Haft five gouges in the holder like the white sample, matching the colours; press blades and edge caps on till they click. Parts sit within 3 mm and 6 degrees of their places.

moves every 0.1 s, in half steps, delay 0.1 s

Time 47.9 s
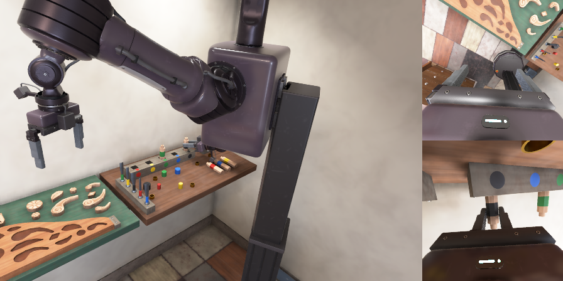C525 R480671592411526538461500408034e550580562 L413594405500600500536500593110e455507346

R508496495
R521492490
R535494487497502494500
R543498486489504485500
R541502485484506479500
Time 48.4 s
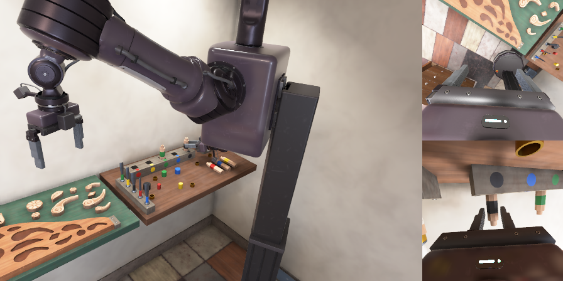C525 R484670591412528538460500408035e552578563 L413594405500600500536500593110e455507346

R539506485482506472500
R537508485480506470500
R537508487478506470500
R539508487478506470500
R539506487478508472500
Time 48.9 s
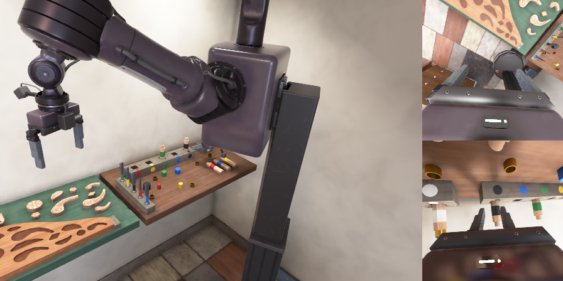C525 R495672587425556536454495411035e560561568 L413594405500600500536500593110e455507347

R537506487480508470500
R535506487480506470500
R537508487478506470500
R537508487478508470500
R535506487478508470500
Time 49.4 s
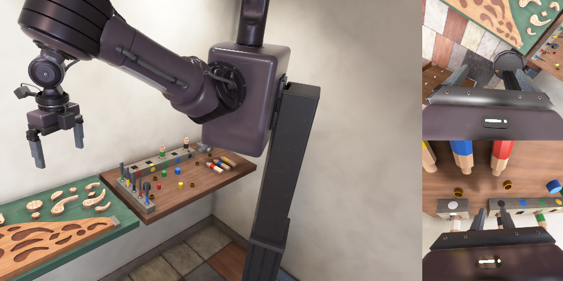C525 R505675584446580527446492416035e568548568 L413594405500600500536500593110e455507347

R535506487478506470500
R537506487479506468500
R537506487479508468500
R537506487480508470500
R535506485480506470500
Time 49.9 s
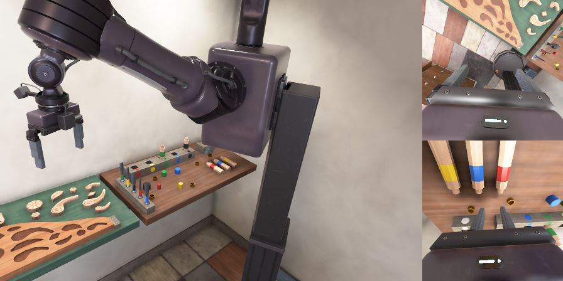C525 R514677581473596512438492422035e571544567 L413594405500600500536500593110e455507347

R535504487479506468500
R533502487478506470500
R535502485478508470500
R533502485478508470500
R529500486482506472500
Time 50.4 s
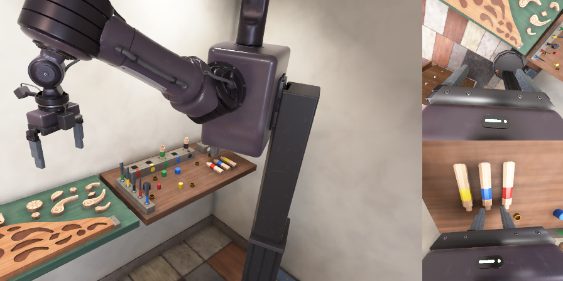C525 R524678578501600493431496428035e565548569 L413594405500600500536500593110e455507347

R527500488486504477500
R519500492489504483500
hold
hold
R502498498
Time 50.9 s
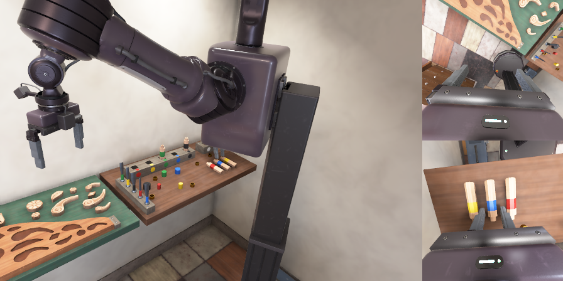C525 R529678576518596481428500431035e559553570 L413594405500600500536500593110e455507346

hold
hold
hold
hold
R502512498
R504528498500498500500
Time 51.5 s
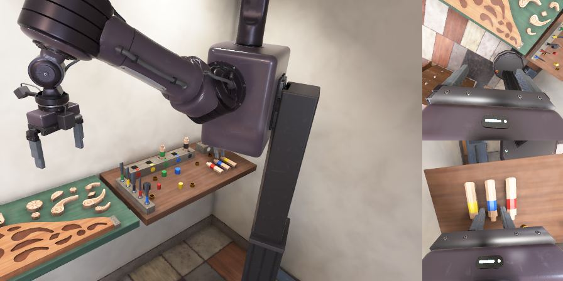C525 R529679576518597481428500431035e559553570 L413594405500600500536500593110e455507346

R504536498
R504538500
R502536498
R502528498
R502514498
